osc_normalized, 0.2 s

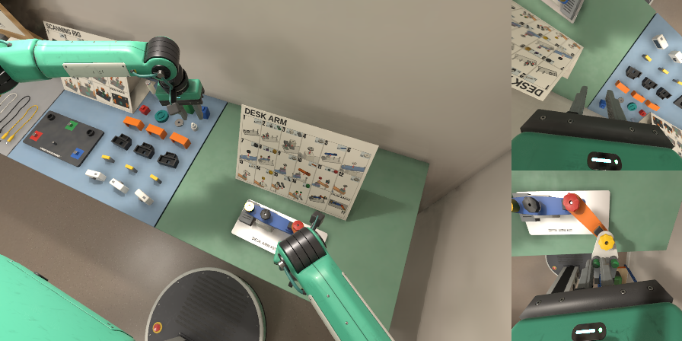R 380 -315 210, 0 0 -100, 15 -99 0, 13. L 624 115 321, 0 0 -100, -39 92 0, 37. Base. Camera 291 -330 968, 34 27 -90, 43 -90 -11

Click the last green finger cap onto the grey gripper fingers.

[0.004, -0.002, -0.006, 0.000, 0.000, 0.000, 1.00, 0.000, 0.000, 0.000, 0.000, 0.000, 0.000, 0.34, 0.000, 0.000, 0.000]
